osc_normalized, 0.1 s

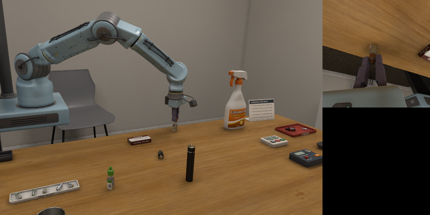R 588 -336 65, 0 1 -100, -81 -58 -1, 15. Camera 31 -1293 431, 44 85 -28, 89 -45 3

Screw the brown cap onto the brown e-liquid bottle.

[-0.003, 0.014, -0.007, -0.009, 0.009, -0.317, 1.00]
